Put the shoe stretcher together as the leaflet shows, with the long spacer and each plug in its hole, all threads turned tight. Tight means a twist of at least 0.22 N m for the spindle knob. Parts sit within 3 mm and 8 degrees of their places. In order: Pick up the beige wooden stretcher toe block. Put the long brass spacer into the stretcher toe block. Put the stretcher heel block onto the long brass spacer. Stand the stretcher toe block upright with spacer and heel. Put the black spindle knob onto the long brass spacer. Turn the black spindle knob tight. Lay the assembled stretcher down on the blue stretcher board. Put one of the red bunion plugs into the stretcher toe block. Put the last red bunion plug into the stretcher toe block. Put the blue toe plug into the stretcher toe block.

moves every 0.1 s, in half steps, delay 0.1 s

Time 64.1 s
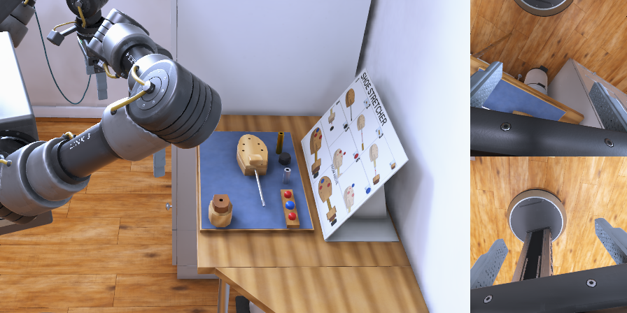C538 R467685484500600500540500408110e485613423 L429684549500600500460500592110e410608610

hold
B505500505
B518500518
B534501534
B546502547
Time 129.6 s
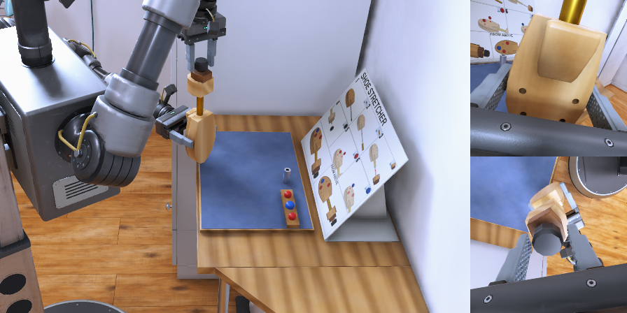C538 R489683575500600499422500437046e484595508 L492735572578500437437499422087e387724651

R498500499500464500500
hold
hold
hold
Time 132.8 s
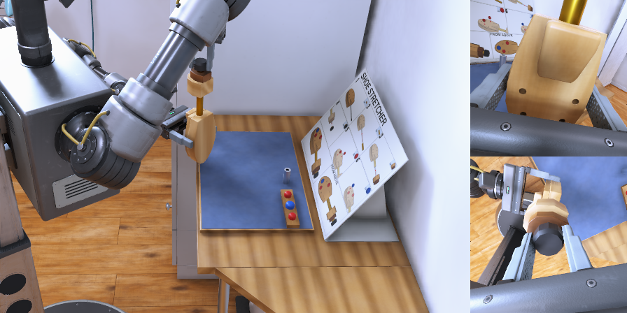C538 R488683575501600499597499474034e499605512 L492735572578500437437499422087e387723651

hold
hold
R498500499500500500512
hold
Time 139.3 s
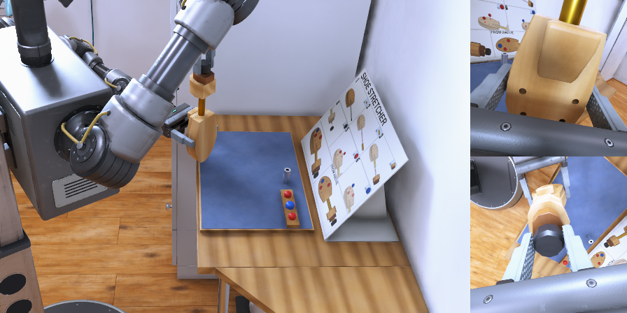C538 R493683570503600504566495575036e505605502 L494734572577510437437504423087e392718653

R564514419513508487500e551502409 L531496499541504517500
R566522420511512486500e549510408 L530498504544506519500
R566534420510516487500e544516417 L529500506544508519500
R563544421509518489500 L529504506544510519500
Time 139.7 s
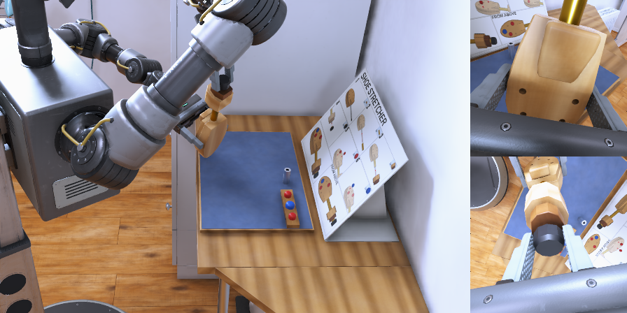C538 R504685556511599512569484571036e513605488 L500734572573534441434516427087e403706656

R556552424506522490500 L529506506544512519500
R552560428502524492500 L526508506543512521500
R546568434501528494500 L525510508543514521500
R540572440499528497500 L523512509541514522500
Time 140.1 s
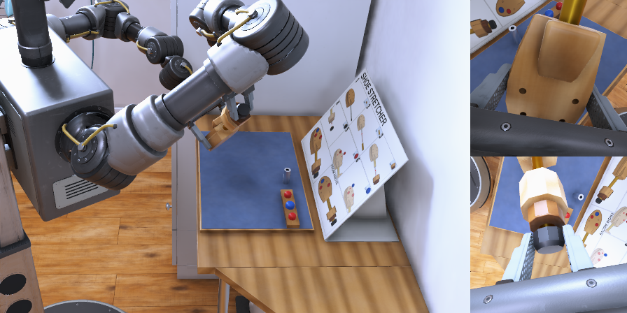C538 R517698540521596516578474557036e524614473 L507736573560564452424527441087e425684651

R533578445497530501500e531542486 L523516509540516523500
R528584449495530504500e533546496 L523518509540518523500
R521590452493532508500e533552503 L522520510539520525500
R516592458493532512500 L521520512539520525500
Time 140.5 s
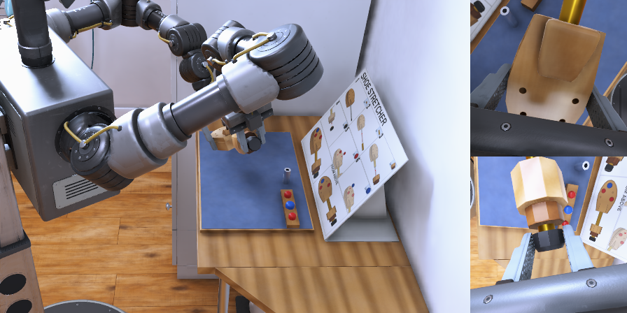C538 R524714530523597512588474539036e531624471 L512739575542584467413527459087e441669638

R507594465491530515500 L521524512538520527500
R501596470492530518500 L520526514537520529500
R495596476491528523500 L520528514534522529500
R490596482492526525500e527570505 L519530516531520530500
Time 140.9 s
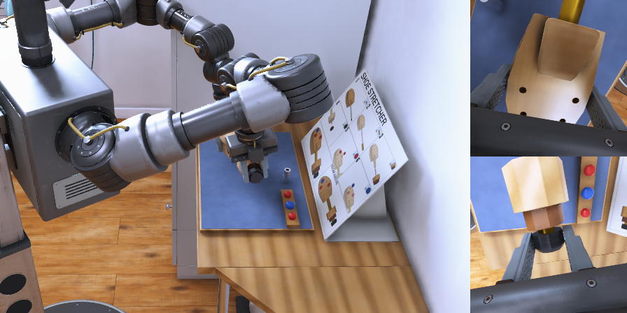C538 R525731525515599505596484523036e536635472 L516744576523596482405518477087e452663624

R488594486493520524500 L515540514527518525500
R487588490493516519500 L512548512521514519500
R491576492 L506552510514508511500
R496560495 L501550510
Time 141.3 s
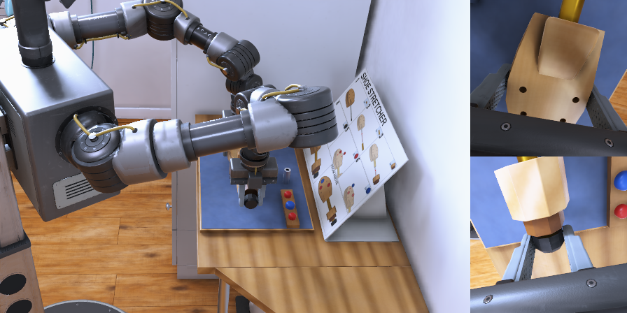C538 R523752523499600502600500507036e542652473 L520753577502600499400502492087e464665599

R496546495497500501500 L497544510
R498532496 L497532510
R499520495 L498518508
hold
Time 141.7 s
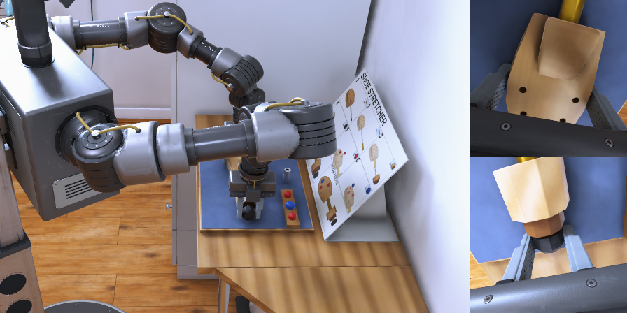C538 R523759523499600502600500507036e543656474 L520760577501600500400501492088e465669598

hold
hold
hold
R500500500500500500500 L500500500500500500500
hold
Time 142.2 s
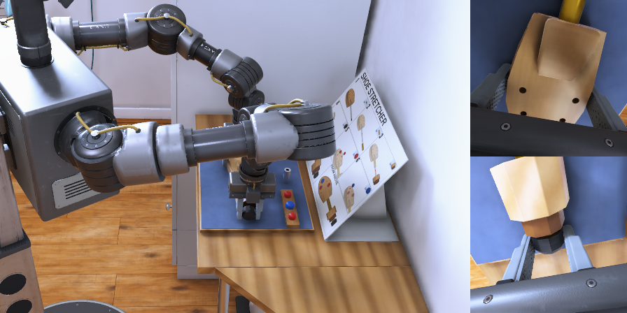C538 R523760523499600502600501507035e543657474 L519760577501600500400501492087e465669597

hold
hold
L498498499
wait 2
L500500500
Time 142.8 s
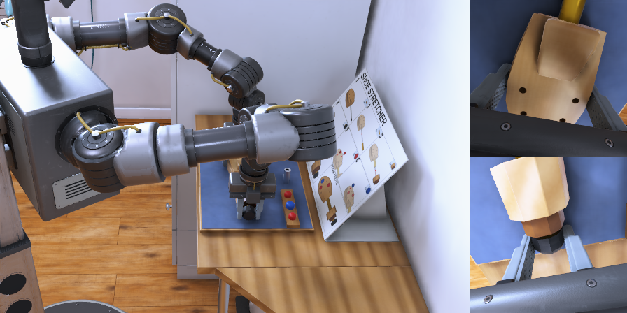C538 R523759523499600502600501507035e543657473 L520760577501600501400501492087e465669597

hold
L500498500
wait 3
R500500500500500500511 L498498499500500500517
hold
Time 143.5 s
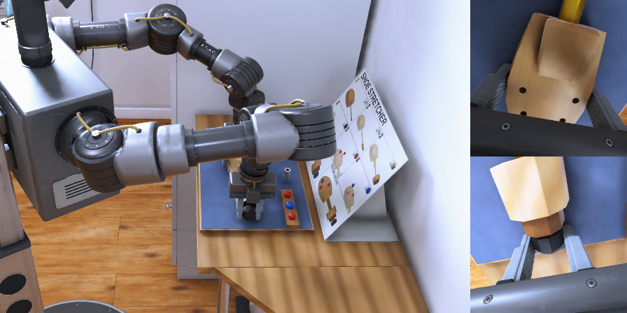C538 R523759523499600502600501507035e543657474 L520760577501600500400501492087e465669597

hold
L500500500
hold
hold
R498494499 L499494502
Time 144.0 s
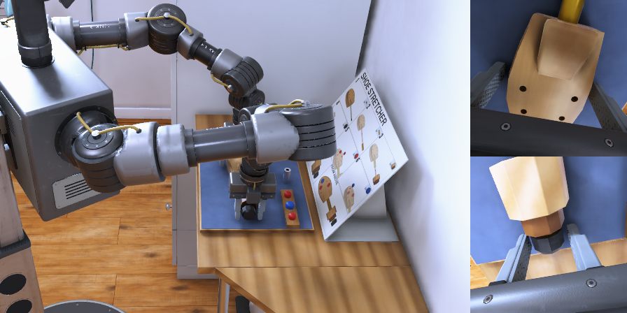C538 R523760523499600502600501507046e543657474 L520760577501600500400501492104e465669597

R498480496497500501500 L500476504501502498500
R499458497497502501500 L499450506
R503430499497506501500 L492422509
R514412499500514500500 L476412516
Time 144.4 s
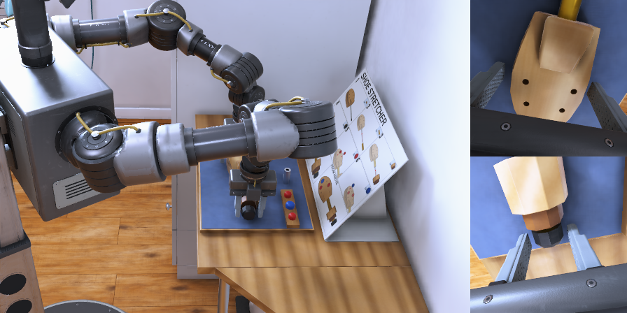C538 R523756522499600500600501506046e542654473 L520756578502600501400502493104e464666599

R537412501500524500500 L450420529e466426561
R560436501498534499494 L426436542e451428583
R581482504498538499500e497490489 L411454552e441432588
R590522505498536499500e505516499 L404468557e435444590
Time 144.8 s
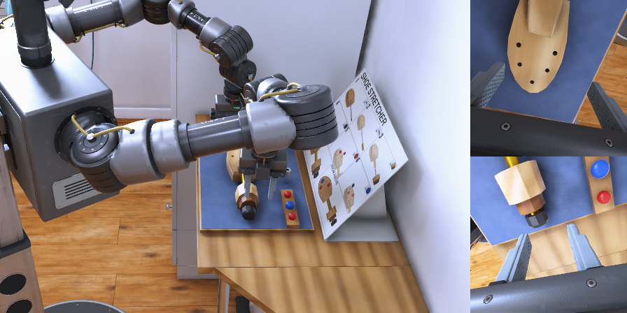C538 R532739522499600500599501488041e540644467 L509739584502600501400503493104e455648614

R586546504501530498500e510534506 L401480558e432462588
R573554502501522498500 L401488558e430476587
R556546500499516497500 L399490557
R535530500499510497500 L399490557
